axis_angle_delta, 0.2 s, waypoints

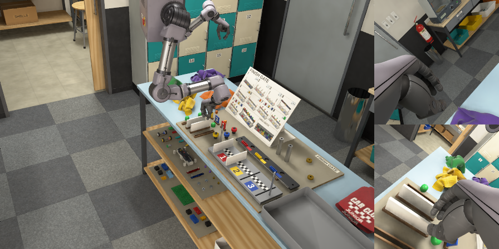R 218 -232 97, 0 0 -100, -26 96 0, 16, tips 15 32 124, 22 63 126, 5 62 125, -11 40 66, -27 38 59. L 479 329 325, 0 0 -100, -100 0 0, 17, tips 15 -31 124, 22 -62 126, 5 -63 125, -11 -40 66, -27 -38 59. Base. Camera -346 -1838 1203, 23 79 -57, 97 -24 4

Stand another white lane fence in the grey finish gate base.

right position: 0.0 0.0 -1.6; rotation: 0.21 0.81 -0.55 0.1; thumb: 0.0 -0.1 0.0; index: 0.0 0.0 0.0; middle: 0.0 -0.1 0.0; ring: 0.0 0.0 -0.1; little: 0.0 0.1 0.0
left position: 0.0 0.0 0.0; gripper: 1.7; thumb: 0.0 0.0 0.0; index: 0.0 0.0 0.0; middle: 0.0 0.0 0.0; ring: 0.0 0.0 -0.1; little: 0.0 0.0 0.0
